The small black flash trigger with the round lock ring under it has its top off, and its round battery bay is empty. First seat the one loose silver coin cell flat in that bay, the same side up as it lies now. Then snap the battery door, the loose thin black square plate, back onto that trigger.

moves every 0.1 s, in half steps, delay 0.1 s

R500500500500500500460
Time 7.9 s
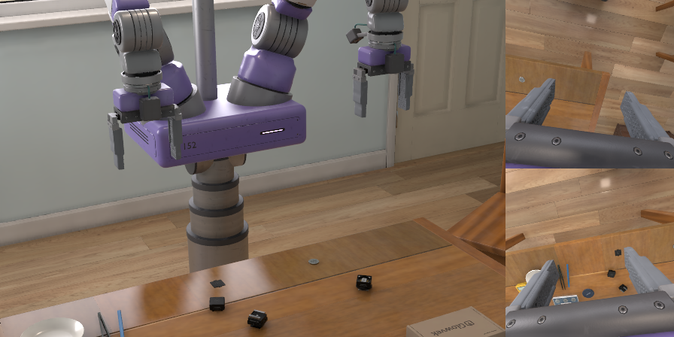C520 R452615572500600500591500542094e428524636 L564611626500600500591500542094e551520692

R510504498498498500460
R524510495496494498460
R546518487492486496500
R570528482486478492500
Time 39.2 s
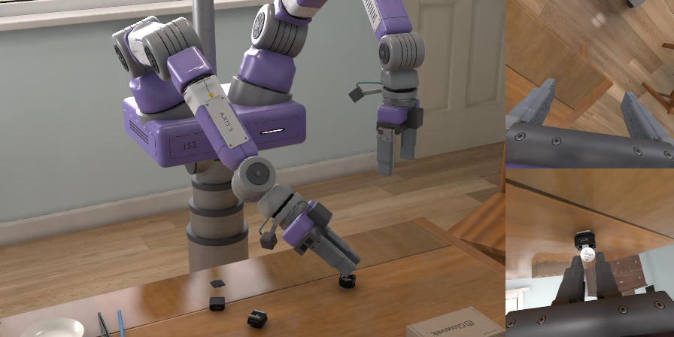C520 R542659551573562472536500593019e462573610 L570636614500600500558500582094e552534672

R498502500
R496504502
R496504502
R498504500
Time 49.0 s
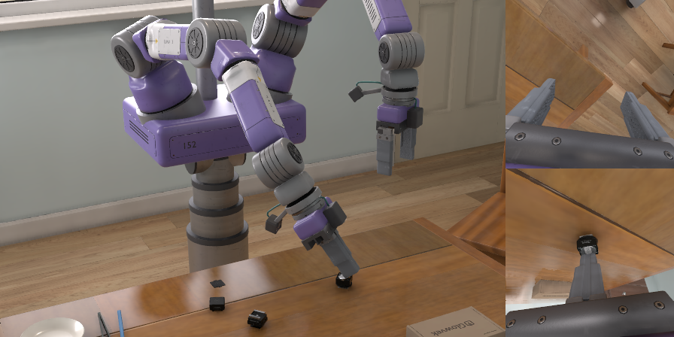C520 R541661551554581479535501594000e482573619 L570636615500600500558500582094e552534672

hold
R488536506
R490532506
R492524506
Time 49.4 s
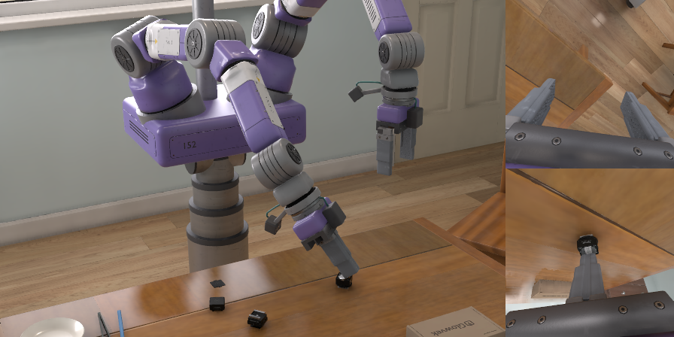C520 R541661551555581479535501594000e482573619 L570636615500600500558500582094e552534672

R496516504504500506519
R498506502
R502496502
R506490500
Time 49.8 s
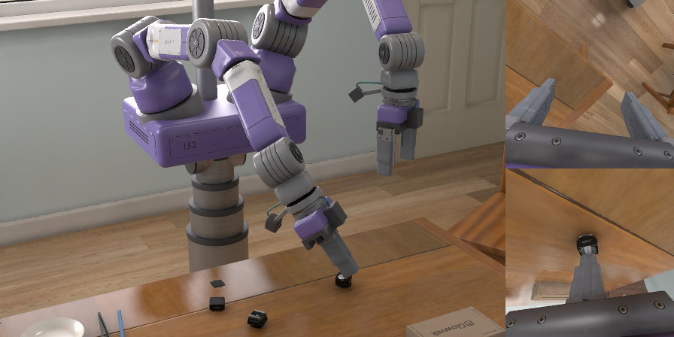C520 R541661551552583480535500594000e483573620 L570636614500600501558500582094e551534672

R510486498
R506490498
hold
hold
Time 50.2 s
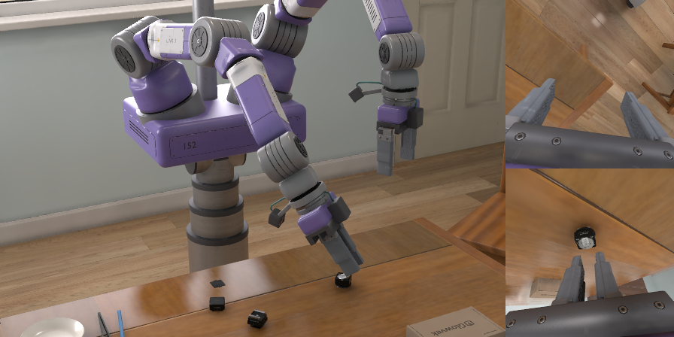C520 R542659551552583480535500594019e484573621 L571636614500600500558500582094e551534672

hold
R500504500
R500510500
R500512500500498500500
R498512500
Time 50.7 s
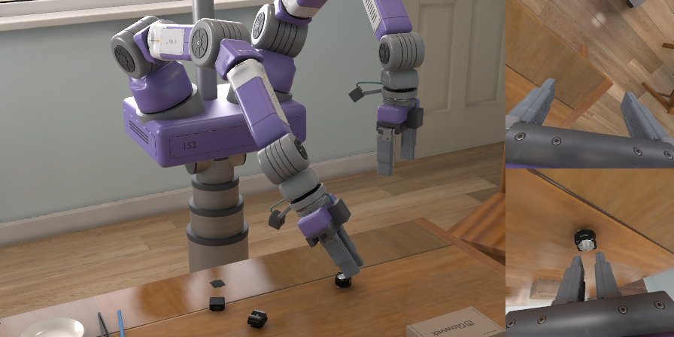C520 R542661551552583480535500594019e484573621 L571636614500600500558500582094e551534672

R498512502
R498510502
R500508502
R500510502
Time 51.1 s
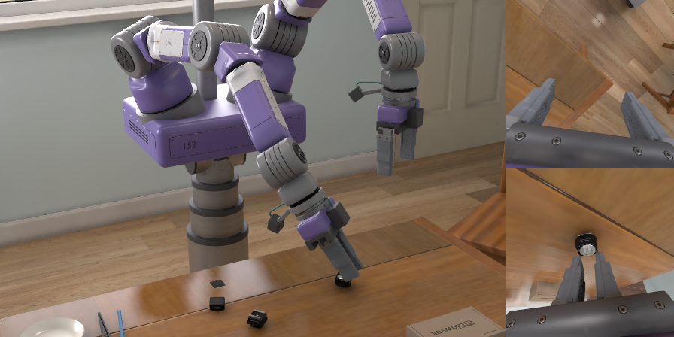C520 R542662551553583480534500594019e484575620 L570636615500600500558500582094e552534672

hold
R498510502502500500494
hold
hold
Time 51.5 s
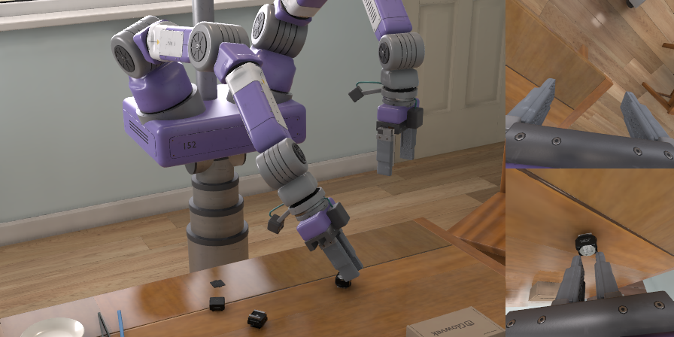C520 R542662551553582481534500594019e483575620 L570636615500600500558500582094e552534672

hold
R500510502500500502496
hold
R498510502502500502497
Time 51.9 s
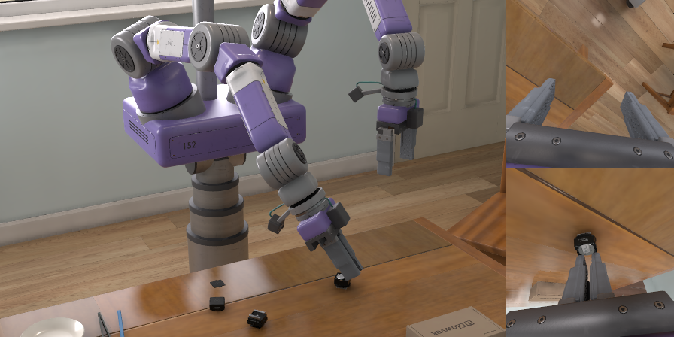C520 R542662551553583480534500594009e484575620 L570636615500600500558500582094e551534672

hold
R498510502500500500497
hold
hold
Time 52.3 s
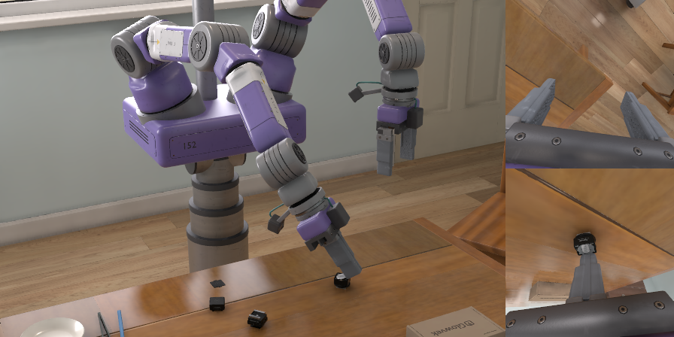C520 R542662551553582480535500594000e483575620 L570636615500600500558500582094e552534672

R500506500
R500500500502498502500e494502496
R498494500
R496488500
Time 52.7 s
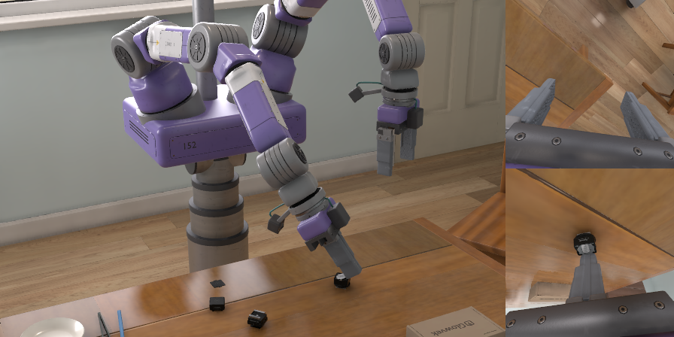C520 R542662551553583481534500594000e483575620 L570636614500600501558500582094e552534672

R494490502
R492500504
R492508502
R494512500
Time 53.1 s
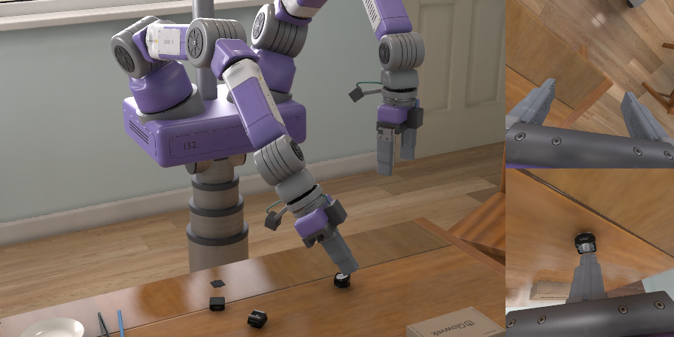C520 R540661551553583481534500594000e482573619 L570636614500600500558500582094e551534672

R496512502
R496514502
R496520502
R496522502
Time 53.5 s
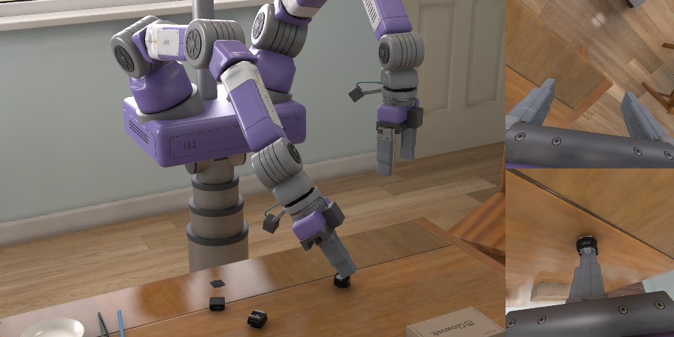C520 R540662551553583481534500594000e481573619 L570636615500600500558500582094e552534672

R494522504
R494524504
hold
hold
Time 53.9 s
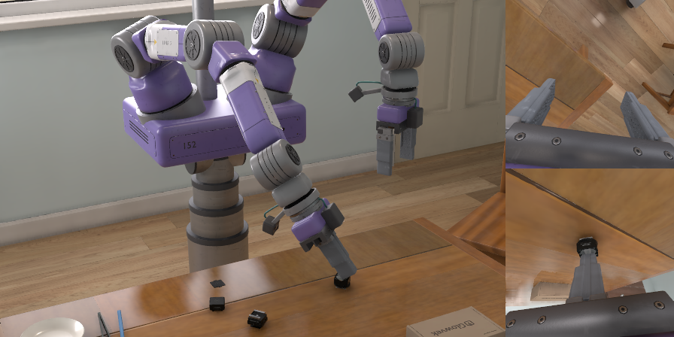C520 R540662551554582480534500594000e481573619 L570636615500600500558500582094e552534672

R494522504
R496516504
R498508502
R498498502502500502536
R496482502502498502500
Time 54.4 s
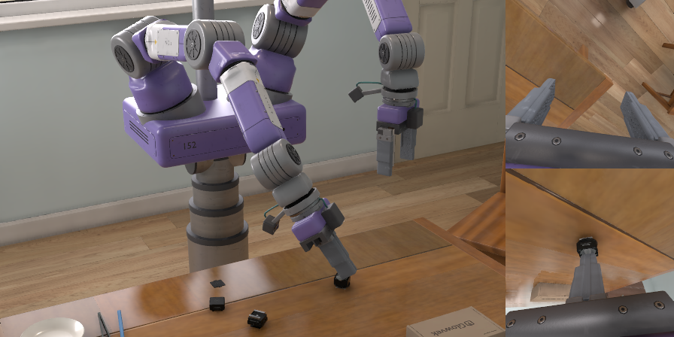C520 R540662551553583481534500594000e481573619 L570636614500600501558500582094e551534672

R490464500500494500500
R466460503498486498500
R440470509500478498500
R420482508500470496500
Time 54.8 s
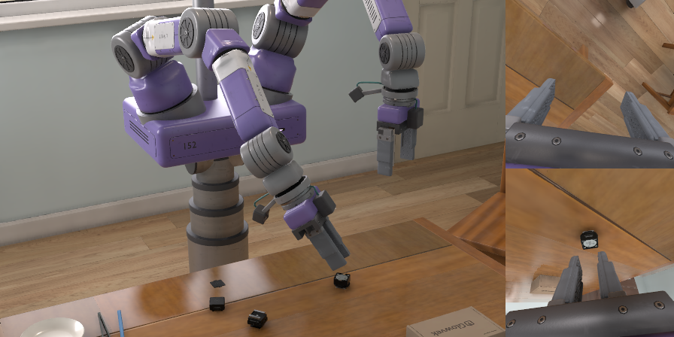C520 R535655552555582485527500596032e479567619 L571636614500600500558500582094e551534672

R410492512500464496500
R404500512500462496500
R404506514500462494500
R402512514500462494500
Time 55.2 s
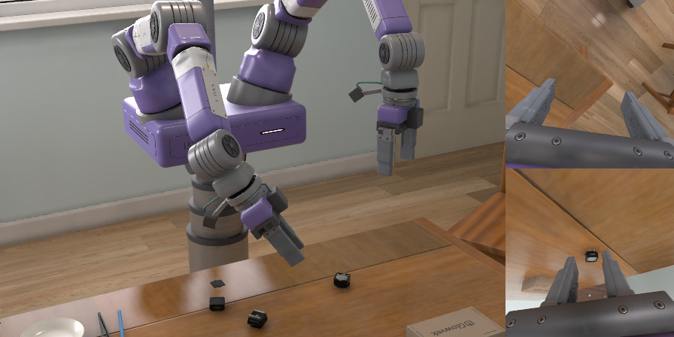C520 R515654554559580500500500600036e465563614 L571636614500600500558500582094e552534672

R402512512500462494500e435526474
R402512512502462496500
R406512512502464496500
R422510510502468496500
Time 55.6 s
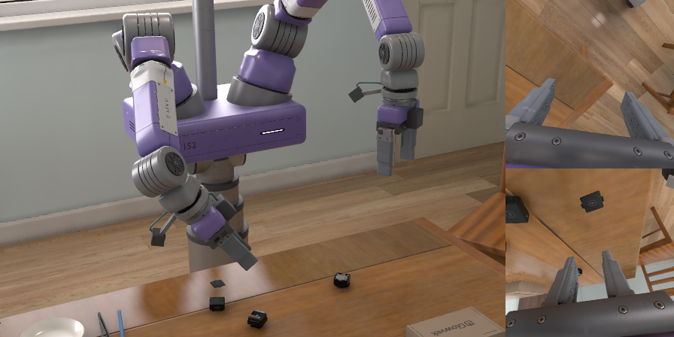C520 R491657557560578520469500595036e449569608 L570636614500600500558500582094e551534672

R440508507502476498500
R466504505500488500500
R488502502500496500500
hold
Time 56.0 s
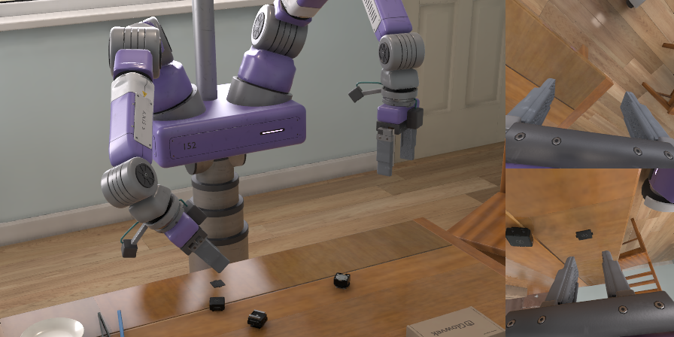C520 R482658558558577527458500591036e445573606 L570636614500600500558500582094e551534672

hold
R500500500
hold
R500502500
R502508500
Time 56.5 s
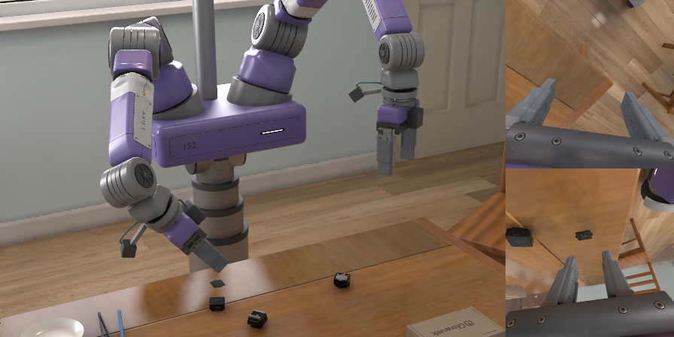C520 R482658558558577527458500591036e445574606 L571636614500600500558500582094e551534672

R504514500
R506524500
R506532500
R506530500
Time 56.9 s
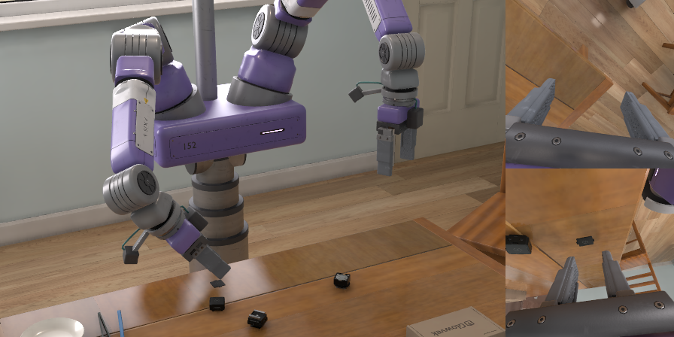C520 R483663558558577527458500591036e446578606 L571636614500600500558500582094e551534672

R504524500
R502514498
R502508498
R500504500
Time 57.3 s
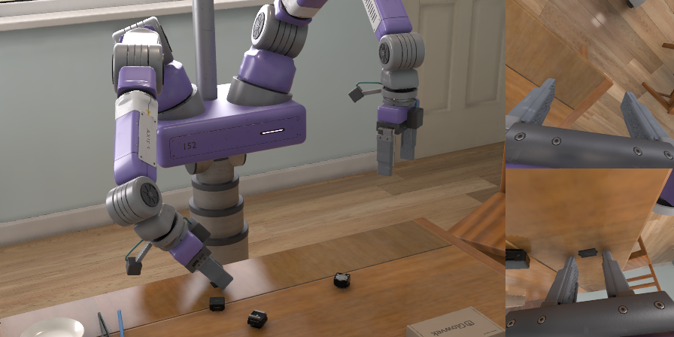C520 R484666558558577527458500591036e446581605 L570636614500600500558500582094e551534672

hold
hold
R500502500500500500497
hold
R500502500500500500496
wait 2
R500502500500500500497
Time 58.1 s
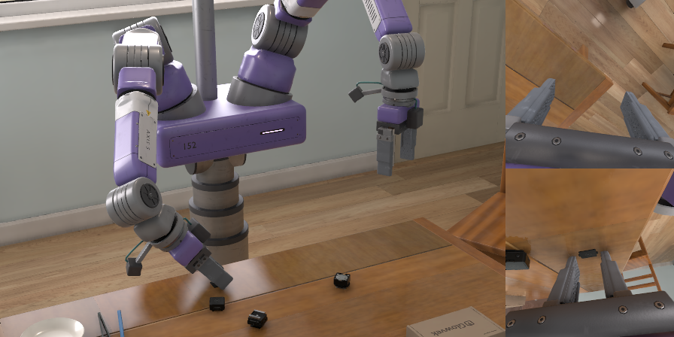C520 R484666558558577527458500591032e446581605 L570636614500600500558500582094e551534672

hold
R500502500500500500497
hold
R500502500500500500497
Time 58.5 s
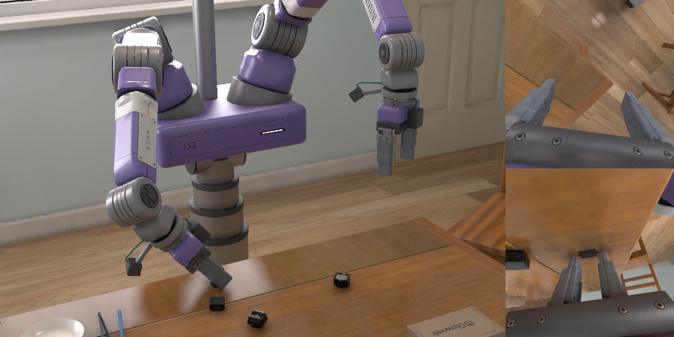C520 R484666558558577527458500591026e446581605 L570636614500600500558500582094e551534672

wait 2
R500502500500504500500
R500502500500508500500
R502502498500516500500
R502502498500526500500
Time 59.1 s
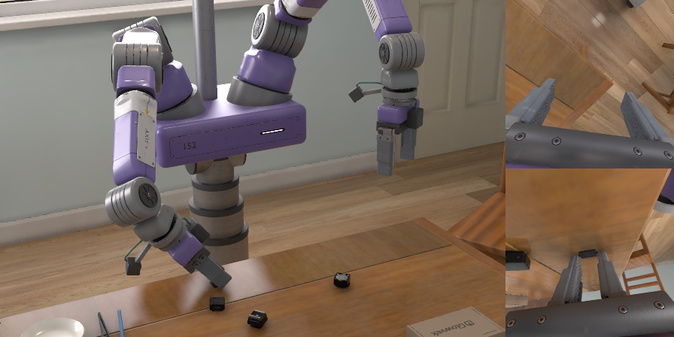C520 R484666558559576525461500592025e446580606 L570636614500600500558500582094e551534672

R500502498500534500500
R500502496500538500500
R502502496500538500500
R502502496500538500500e486460510
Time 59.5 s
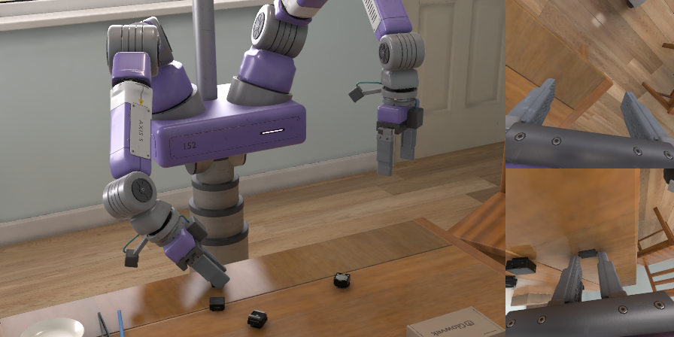C520 R484666558564576511484500599025e444571607 L570636614500600500558500582094e551534672

R500502496500538500500
R498502496500538500500
R500502496500536500500
R500502496500534500500
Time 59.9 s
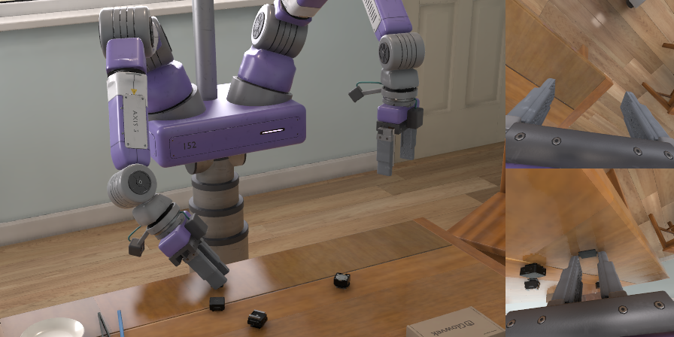C520 R484666557564576492512500599025e441563608 L570636614500600500558500582094e552534672

R500496498500528500500
R500488500500518500500
R506474498500508500500
R516462496 L500500500
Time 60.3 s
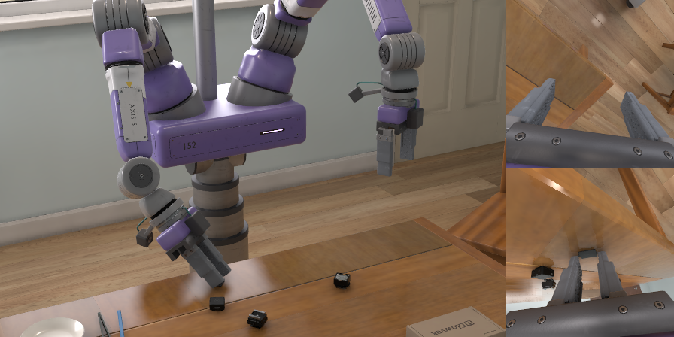C520 R484665557561576479533500595025e439559610 L570636614500600501558500582094e551534672

R536458495
R560464493
R582472492
R596486492
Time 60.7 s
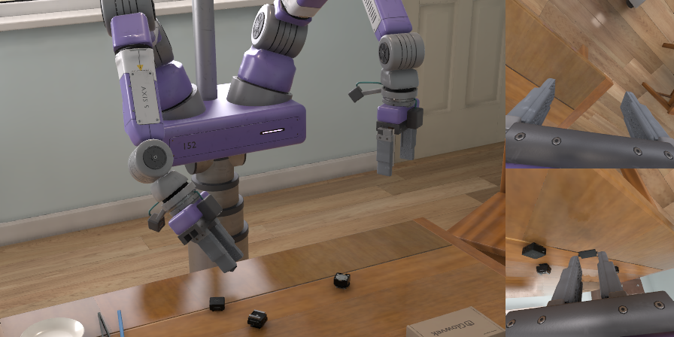C520 R494657555561576479533500594025e447553613 L570636614500600500558500582094e551534672

R602496490
R604500490
R606500490e566528508
R606500490e568532512
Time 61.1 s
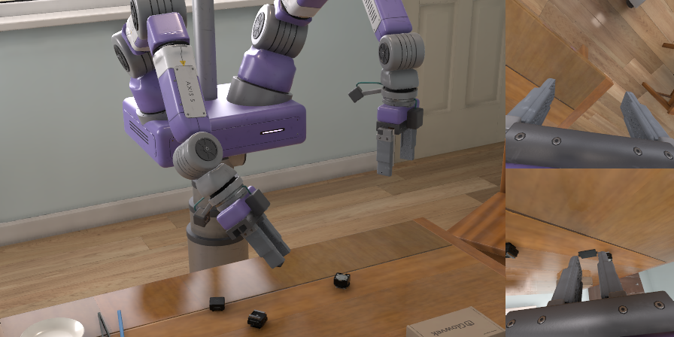C520 R516656554561577479533500594025e462558614 L570636614500600500558500582094e551534672

R598498492e568534514
R586498492e560534515
R562500493
R534500497
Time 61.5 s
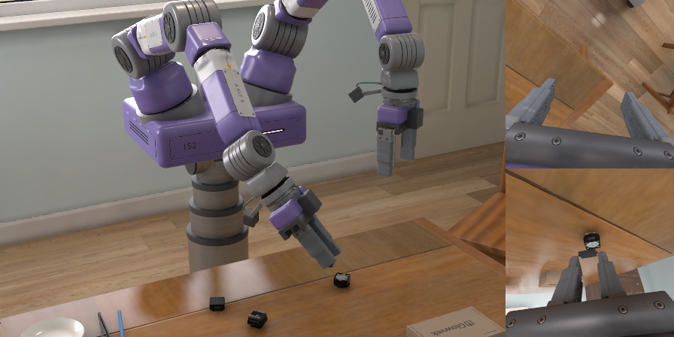C520 R536655552561577479533500594025e475565617 L571636614500600500558500582094e551534672

R514500498
hold
hold
hold
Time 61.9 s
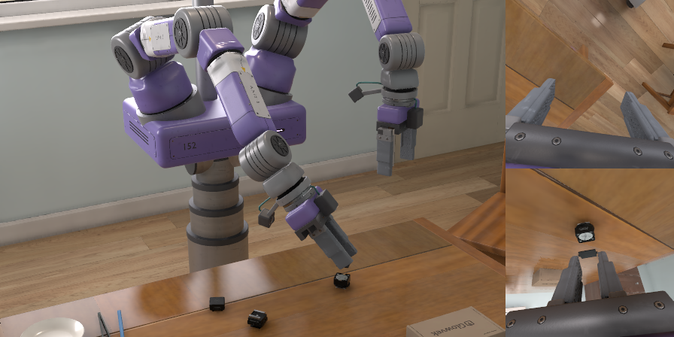C520 R540655552561577479533500594025e476566618 L571636614500600500558500582094e551534672

R498504500
R498510500
R498518502
R498520502
R498514502
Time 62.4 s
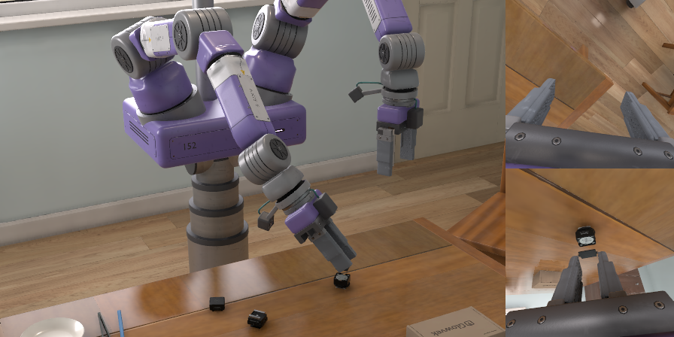C520 R539658552561577479533500594025e476567617 L570636614500600500558500582094e551534672

R500508500
R500504500
hold
hold
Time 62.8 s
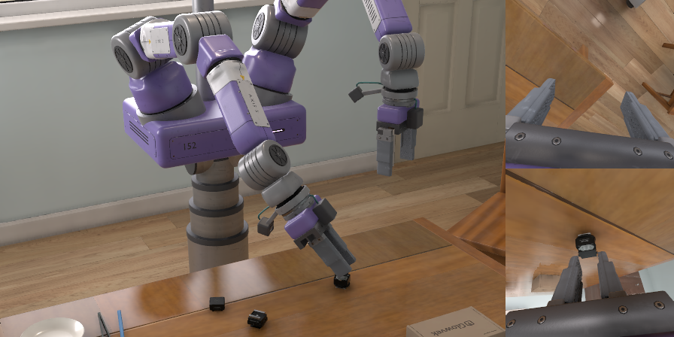C520 R539660552561576479533500594025e476569617 L570636614500600500558500582094e551534672

R500502500
R500504500
R500506500
R500506500
R500506500
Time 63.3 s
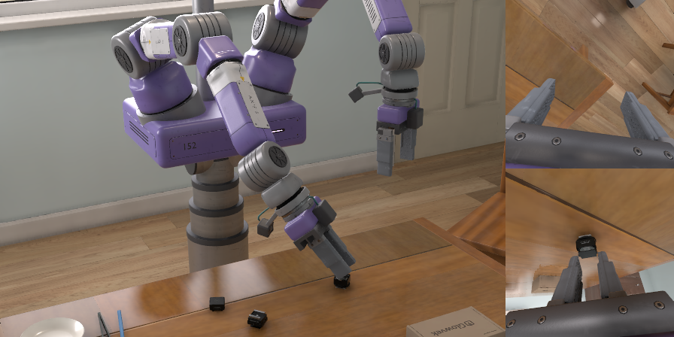C520 R539661552561577479533500594025e476569617 L570636614500600500558500582094e551534672

R500506498500502500508
hold
R500500500500500500500
hold
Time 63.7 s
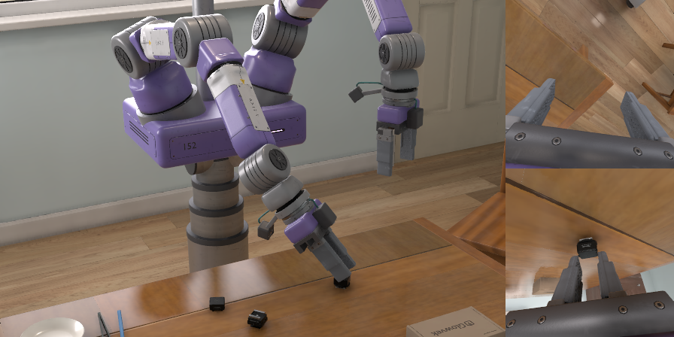C520 R539662552561576478534500594025e476570616 L570636614500600500558500582094e551534672

hold
hold
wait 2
R500496500
R500492500
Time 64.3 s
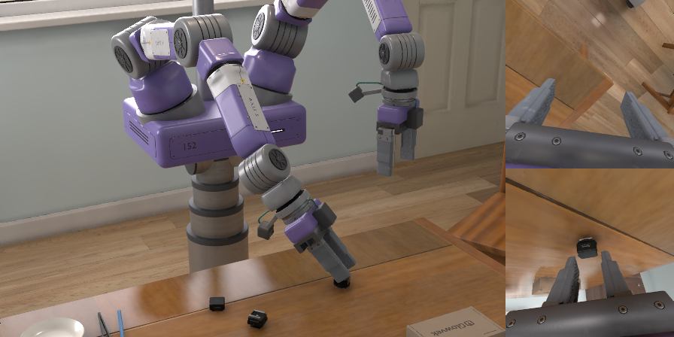C520 R539662552561577478534500594033e476570616 L570636614500600500558500582094e551534672

R500492500
R500492500
hold
hold
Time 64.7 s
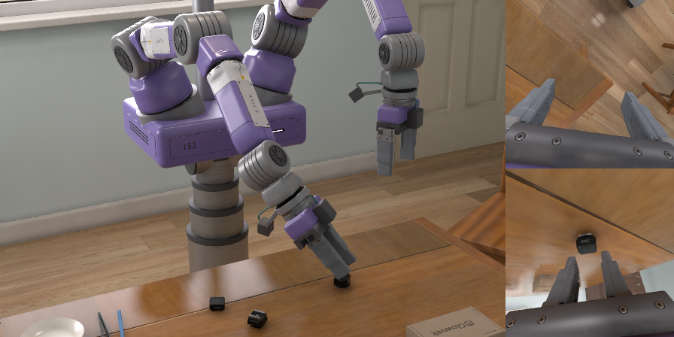C520 R539660552561576478534500594033e476569617 L570636614500600500558500582094e551534672

hold
R500500500500500500467
hold
hold
hold
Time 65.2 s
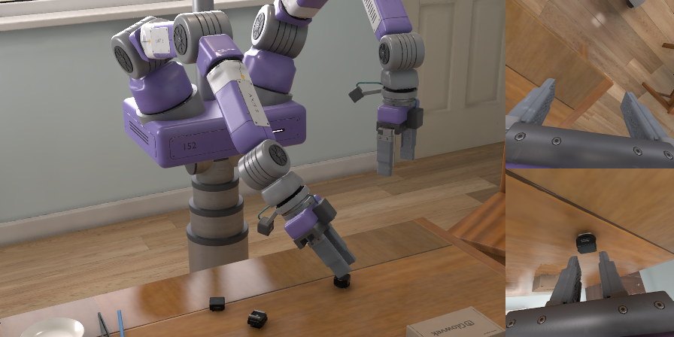C520 R539660552561576478534500594021e476569617 L570636614500600500558500582094e551534672

hold
hold
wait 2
R500502500
R500504500
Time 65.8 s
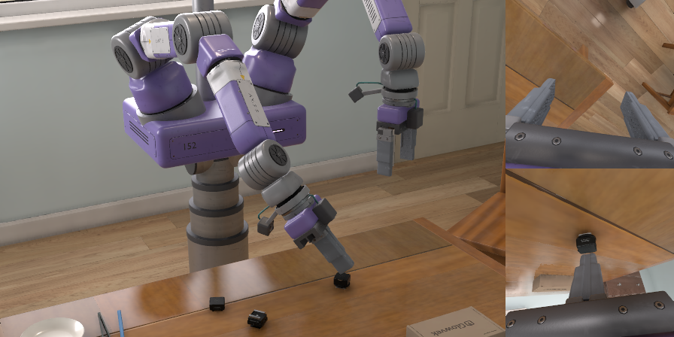C520 R539660552561576478534500594000e476569617 L570636614500600500558500582094e551534672

R500508500
R498510500
R498512500
R498512500
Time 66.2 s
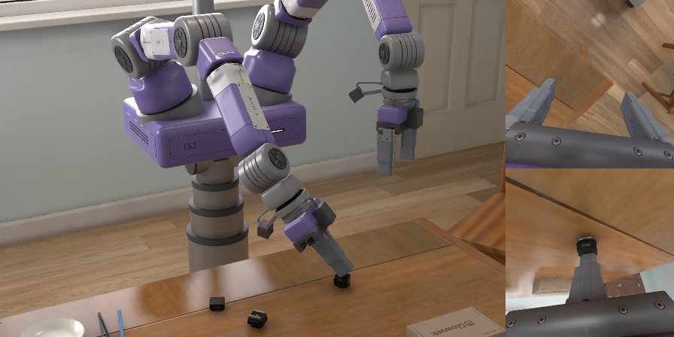C520 R539661552561576478534500594000e476570617 L570636614500600500558500582094e551534672

R498518502
R498522502
R496526502
hold
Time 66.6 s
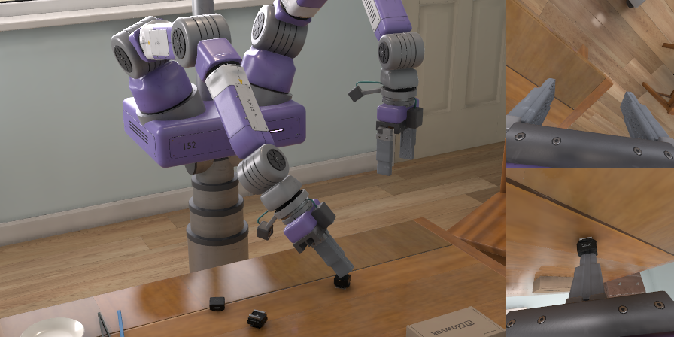C520 R539661552562576478534500594000e475570616 L570636615500600500558500582094e551534672

hold
hold
R496530502
R496534504
R496538504
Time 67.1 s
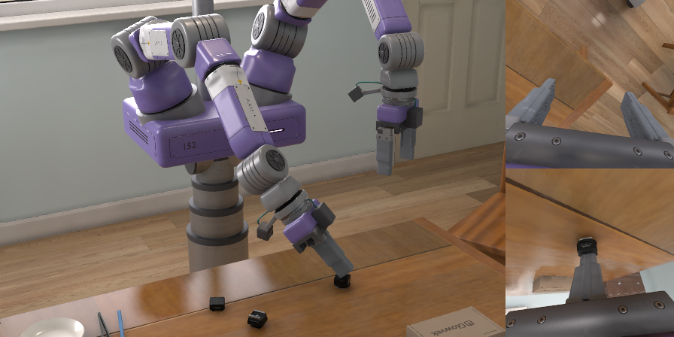C520 R539661552562575477534501594000e475571616 L570636615500600500558500582094e551534672

R496540504
hold
hold
R496538502 L502502496500500500500
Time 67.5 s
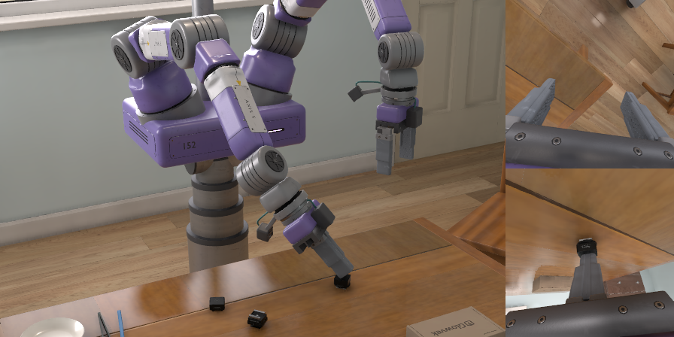C520 R539662552562575477534501594000e475571616 L570636615500600500558500582094e551534672

R496534502
R496526502
R498516502
R498504502
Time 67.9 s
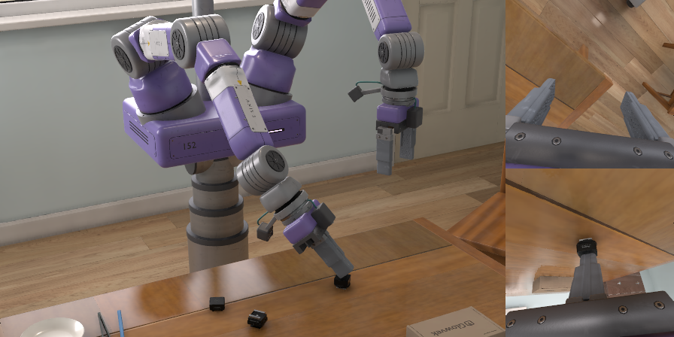C520 R539662552562575478534500594000e475571616 L570636615500600500558500582094e551534672

R496488502502500504540
R486464506502500506540
R476444509504500508540 L500500500
R468444513504500510540
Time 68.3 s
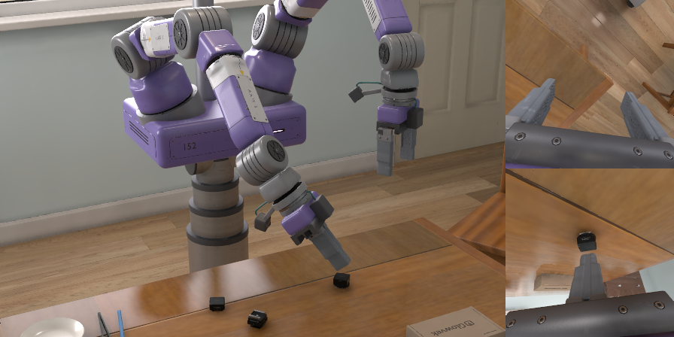C520 R537656552559578479534500594000e476566618 L571636614500600500558500582094e551534672

R468454511504500510540
R478472507504500508540
R490488504e496486504
hold
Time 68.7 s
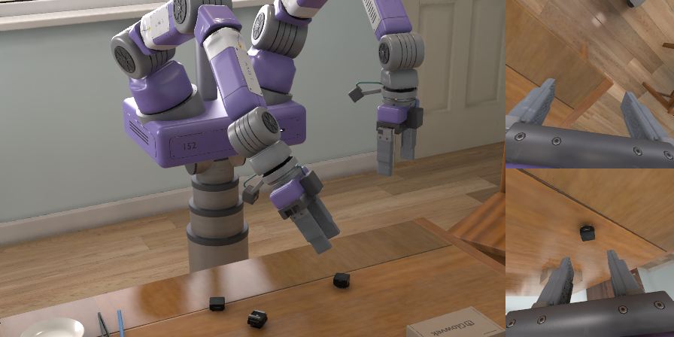C520 R531648555554582481534500594060e476556622 L571636614500600500558500582094e551534672

hold
hold
hold
hold
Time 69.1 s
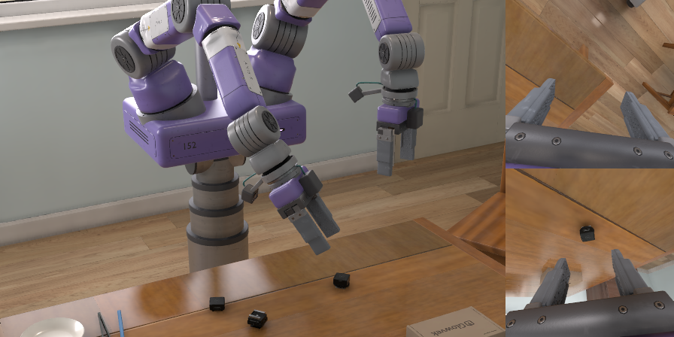C520 R531648555554582481534500594060e475556622 L571636614500600500558500582094e551534672

hold
hold
hold
hold
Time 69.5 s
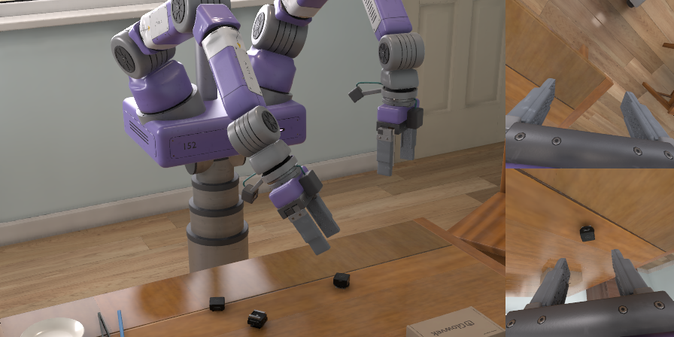C520 R531648555554582481534500594060e475556621 L571636614500600500558500582094e551534672

done
